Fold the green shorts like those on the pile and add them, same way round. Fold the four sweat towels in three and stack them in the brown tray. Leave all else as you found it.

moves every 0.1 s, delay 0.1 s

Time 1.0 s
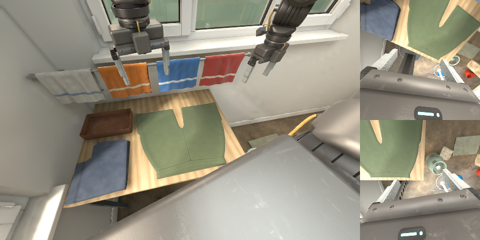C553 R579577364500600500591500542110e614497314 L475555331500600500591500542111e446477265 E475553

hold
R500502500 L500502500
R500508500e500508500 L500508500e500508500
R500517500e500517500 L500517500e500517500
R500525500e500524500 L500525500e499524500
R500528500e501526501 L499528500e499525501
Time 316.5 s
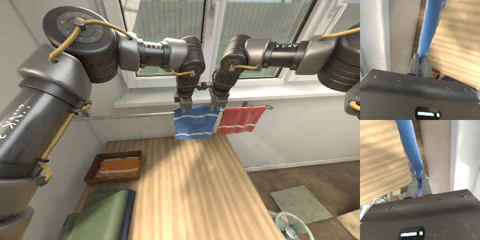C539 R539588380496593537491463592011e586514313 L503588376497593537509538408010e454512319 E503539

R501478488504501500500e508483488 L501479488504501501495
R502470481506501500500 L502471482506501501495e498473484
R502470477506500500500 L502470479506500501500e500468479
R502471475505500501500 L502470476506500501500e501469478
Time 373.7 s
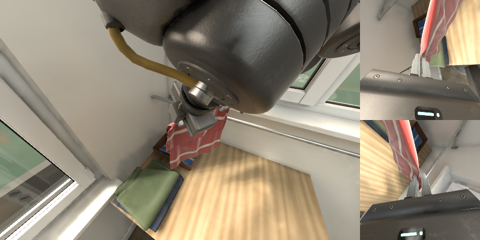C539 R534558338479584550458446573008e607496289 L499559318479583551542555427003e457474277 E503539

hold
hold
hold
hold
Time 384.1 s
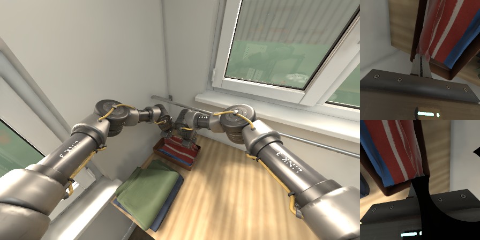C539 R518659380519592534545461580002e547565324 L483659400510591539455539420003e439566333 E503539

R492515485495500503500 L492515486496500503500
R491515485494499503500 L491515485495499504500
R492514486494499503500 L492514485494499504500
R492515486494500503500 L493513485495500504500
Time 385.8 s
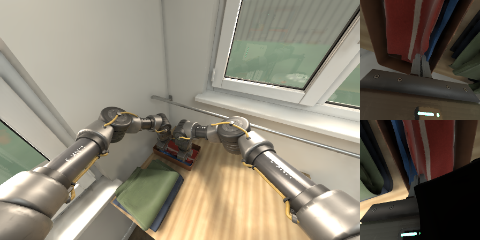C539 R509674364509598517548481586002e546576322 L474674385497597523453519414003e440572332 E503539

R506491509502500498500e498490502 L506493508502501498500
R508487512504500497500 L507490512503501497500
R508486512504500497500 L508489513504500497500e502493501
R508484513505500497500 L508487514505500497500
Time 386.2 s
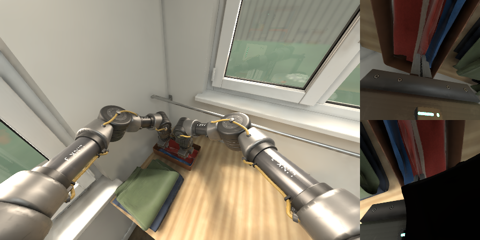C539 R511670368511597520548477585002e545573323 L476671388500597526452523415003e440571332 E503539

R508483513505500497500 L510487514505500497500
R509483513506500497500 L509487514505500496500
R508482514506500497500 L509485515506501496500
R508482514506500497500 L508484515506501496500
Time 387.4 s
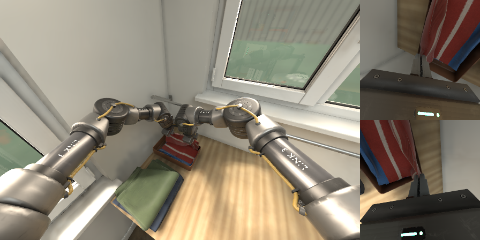C539 R520649384522589540543454578002e548560324 L486654404514589544456545423003e439564333 E503539

R507486511504500498500 L506488511504500498500
R504491507503500499500 L505493506
R502496503 L503496503501500499500
L501500500
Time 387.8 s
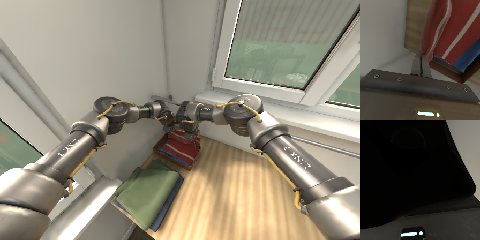C539 R522645387524587544542450576002e548557324 L488650408516586548457550425003e440563333 E503539

hold
hold
hold
hold
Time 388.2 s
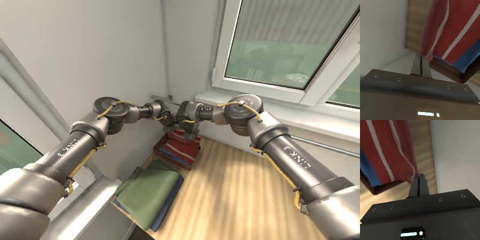C539 R522645387524587544542450576002e549557324 L489650408517586548458550425003e439563333 E503539

R500500499 L500499499
R500500498
hold
hold
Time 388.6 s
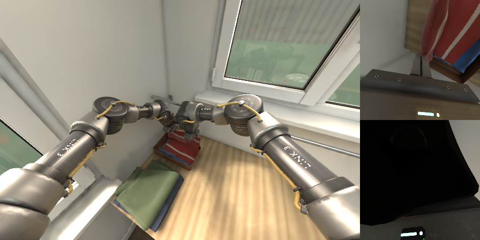C539 R522645387524587544542450576002e548557324 L488650408517586548458550425003e439563333 E503539

hold
hold
hold
R500506501499500500500 L499505500500500501500
R499512502 L499510501499500501500
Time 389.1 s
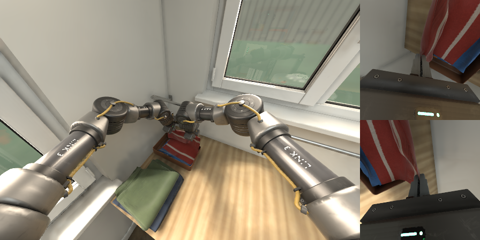C539 R522645387524587544542450576002e549557324 L488650408517586548458550425003e439563333 E503539

R497516500498500501500 L498515499498500501500
R496516497497500502500 L496514497497500502500
R494515492496500502500 L493514492496500502500
R492516488496499502500 L492513489496500502500
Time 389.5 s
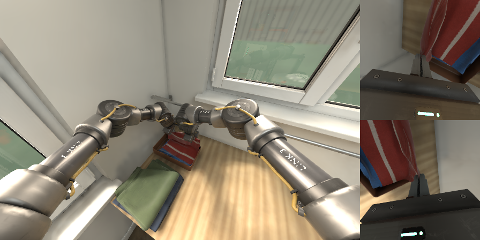C539 R522650387523588541543453577002e547561324 L488654407515588546457547423003e441566332 E503539

R492515487497499502500 L492513487496499502500
R492516487496500503500 L492513487496499502500
R492516487496500503500e497506499 L492514487496500503500e499501500
R492516486495500502500 L491514486496500503500
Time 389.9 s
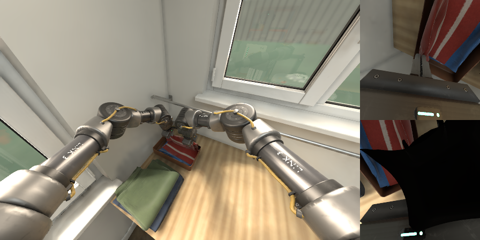C539 R519656382521591537544458579002e547565324 L485660403513590541456542421003e441568332 E503539

R492515485495500502500 L492513486495500503500
R492515485495500503500 L491512485495500503500
R491516485495500504500 L492513485495500504500
R492516486494500503500 L491513485495500505500
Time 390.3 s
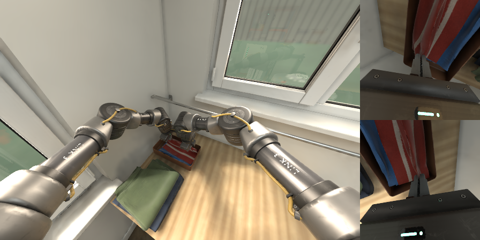C539 R515663376517594530545466582002e546569323 L481665397508593534454534418003e440569332 E503539

R492514486494500503500 L493513486495500505500
R492514486494500503500 L492511487495499505500
R492513486495500503500 L493511487495499504500
R493512487495500503500 L493509487495499504500
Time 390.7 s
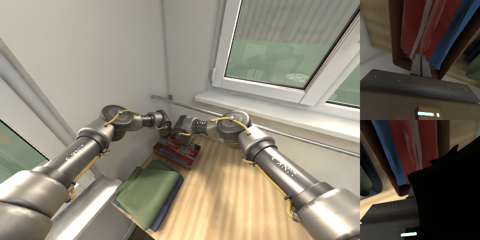C539 R512668371513596523547473584002e545571323 L478670392503596529453527416003e441571332 E503539

R493511487495500503500 L494509488495500503500
R494509488496500502500 L494507489496500502500
R496506493498500501500 L496505493
hold
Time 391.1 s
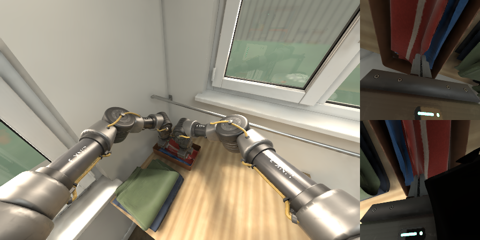C539 R509673366510598517547480586002e544575322 L475673387499597523452520414003e442573331 E503539

hold
hold
R500499499500500500523 L501499499500501501526
R500498498 L500499498
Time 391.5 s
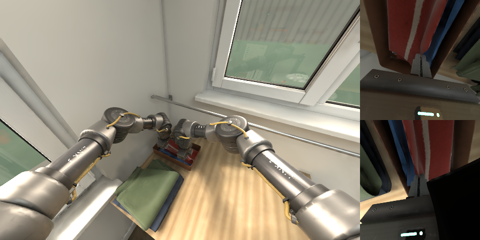C539 R509673366509598517547481586002e544575322 L475674387499597523452519414003e442573331 E503539

hold
R500497499500501500515 L499497499
R500487499 L499486499
R500475498501500500505 L499473497501499500504
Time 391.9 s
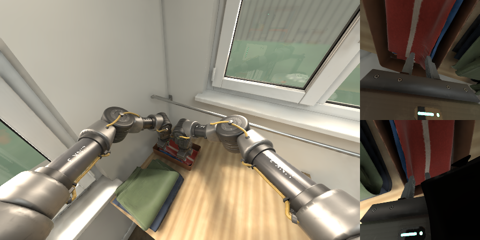C539 R509672365510598516548481586027e545575322 L475673386498597522451519415029e442572331 E503539

R500464497 L500463495502499501500
R501461493501500499505e511470505 L501460491503499502505e489465502
R502459492501500499500e512469504 L502458490503500502500
R504460491501500499505e512471504 L501459489502500501505
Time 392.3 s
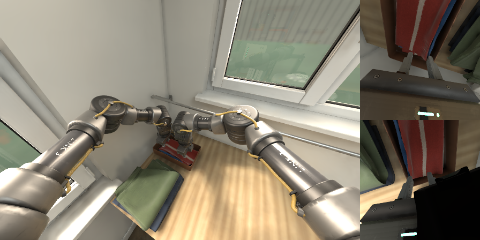C539 R509659364510598518548479585037e549566324 L475659384496597526452521415038e437562333 E503539

R505463490501500499500e513469503 L502462488501500501500
R505466491e510467501 L502466489
R504479493e505477500 L501480493501500500500
R502492497500500500500e502490500 L500492497
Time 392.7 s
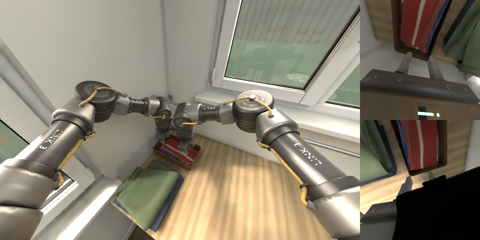C539 R511645360511597520547477585042e553554325 L476645380495596528452522415043e433550333 E503539

R500500500e500498500
Re500500500
hold
hold
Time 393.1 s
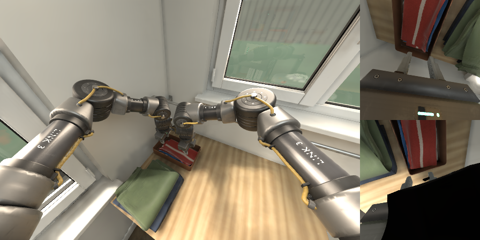C539 R511645360511597520547478585042e554552325 L475645379496596528452523415043e432549332 E503539

R500499499
R500499499 L501499499
hold
hold
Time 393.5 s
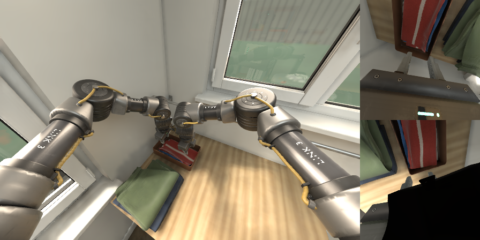C539 R511645360511597520547478585042e554552325 L476645379496596528452523415043e432549333 E503539

hold
L500499500
hold
R503494495500500500508 L501494496500500500508
R509484488e511480499 L503484489
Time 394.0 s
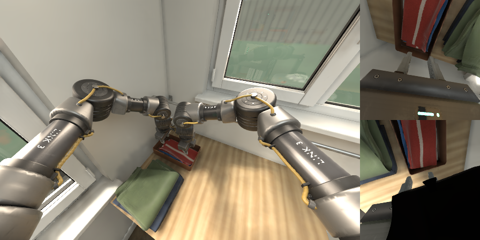C539 R511645359511597520547478585042e554552325 L476645379496596528452523415043e433549333 E503539

R516475480501500500518e517469498 L506474481501499500518
R520471474e519459495 L509469476
R522471471501500499512e521461494 L511468473501500499511
R524473469e523466493 L512470472501500499500
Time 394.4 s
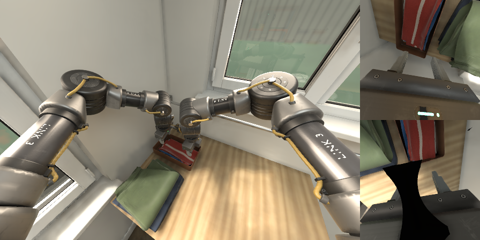C539 R517635352511597521547476585067e560541324 L478634372496596529453524415067e431542332 E503539

R526475468500501499510e523467491 L511472471501500499511
R527476467 L513474469501500499500
R528478466500500499510 L515476467501500499510e508477494
R529479465e522469486 L516478466e515471492
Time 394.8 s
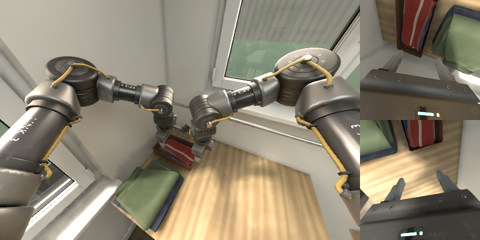C539 R527625339512597522548475584089e569528321 L483623360497595531453526416090e430533330 E503539

R529481465500500500510e520468485 L517480466501500500510e518472491
R529483465e520473485 L516482466501500499500e517478491
R527487467500500500507 L516485467501500499507e518479491
R526489470500500499500 L516488470e522476488
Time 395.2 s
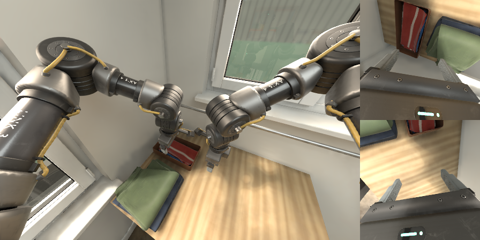C539 R538618326512597523547475584109e577517316 L489616347498594533453528416109e436523327 E503539

R519493477 L512492477500500500500e519481490
R511496487
L502499496
hold
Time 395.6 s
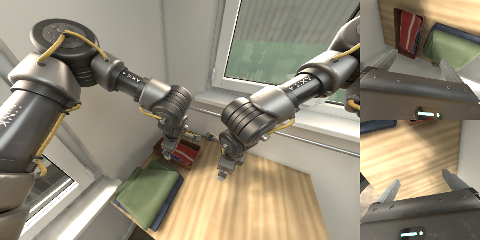C539 R544615318512597523547474584109e582512313 L493613340498594533453529416110e442516324 E503539

hold
hold
hold
hold
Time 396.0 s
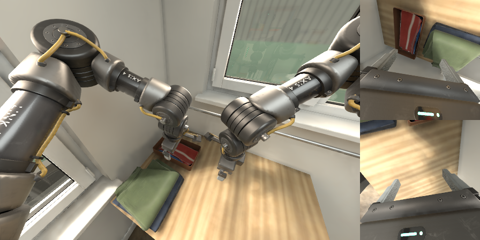C539 R544615318513597523547474584109e583512312 L493613339498594533453529416110e443516323 E503539

R500501500
hold
hold
hold
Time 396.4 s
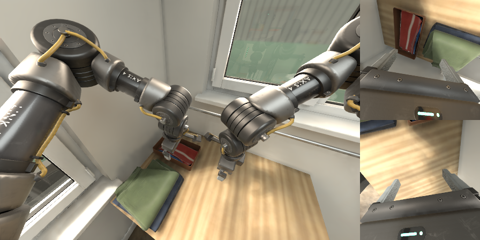C539 R544616318513597522547474584109e583513312 L493613339499594533453529416110e443516323 E503539

hold
hold
hold
L500500500
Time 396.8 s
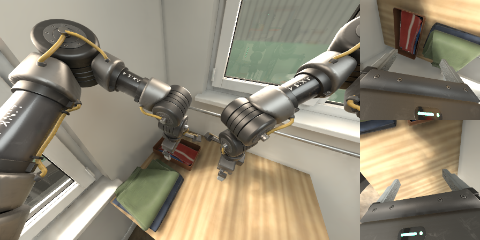C539 R544616318513597523547474584109e583513312 L493613339498594533453529416110e443516323 E503539

hold
hold
hold
hold
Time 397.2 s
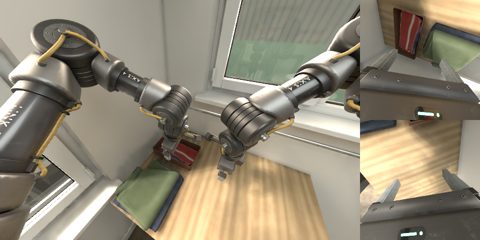C539 R544616318513597523547474584109e583513312 L493613339498594533453529416110e443516323 E503539

hold
hold
hold
hold
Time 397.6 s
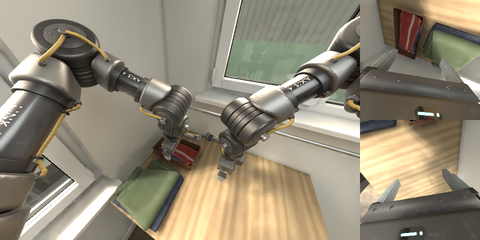C539 R544616318513597523547474584109e583513312 L493613339498594533453529416110e443516323 E503539

done
